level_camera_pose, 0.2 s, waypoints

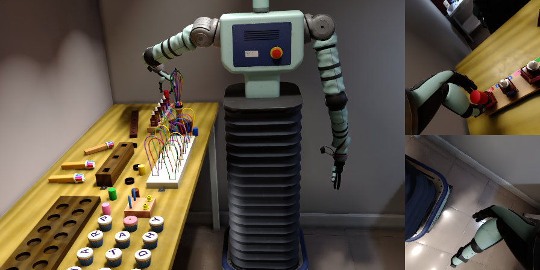R 562 1034 1859, -31 70 -64, 34 72 61, 81, tips 13 -10 103, 18 89 104, 3 90 105. L -238 661 2304, -20 98 -3, -98 -20 -8, 34, tips 12 -16 104, 20 -64 106, 6 -63 105. Base. Camera 1588, -2 37 93, 100 6 0
R640758715469570436534572561081t500500500i500500500m500500500 L441665826480598497402480492034t500500500i500500500m500500500 B500500500

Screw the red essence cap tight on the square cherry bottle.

L441665826483598490414480452035i499500500
